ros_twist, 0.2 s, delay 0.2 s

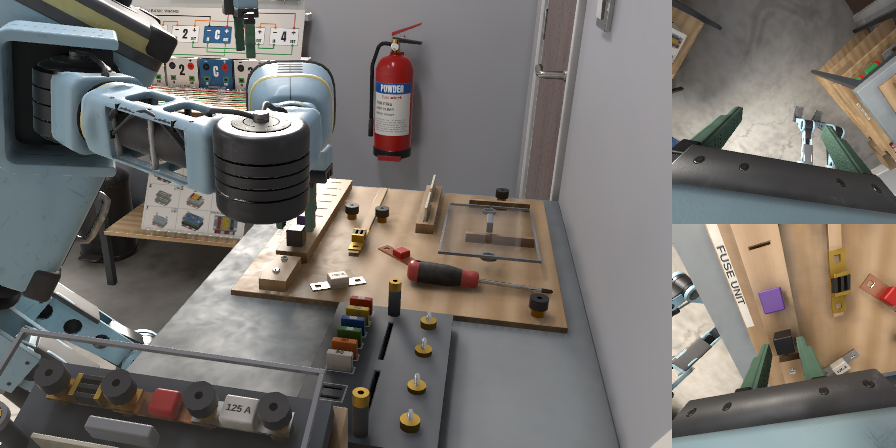R 365 -244 866, 0 0 -100, 85 -53 1, 36. L 418 369 1046, 0 0 -100, 0 -100 0, 110. Base. Camera 128 -1147 1255, 29 87 -39, 95 -32 0

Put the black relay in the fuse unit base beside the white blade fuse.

right_twist: {linear: {x: 0.001, y: 0.000, z: -0.018}, angular: {x: 0.00, y: 0.00, z: 0.00}}
right_gripper: {position: 0.036}
left_twist: {linear: {x: 0.000, y: 0.000, z: 0.000}, angular: {x: 0.00, y: 0.00, z: 0.00}}
left_gripper: {position: 0.110}
cmd_vel: {linear: {x: 0.000, y: 0.000}, angular: {z: 0.00}}
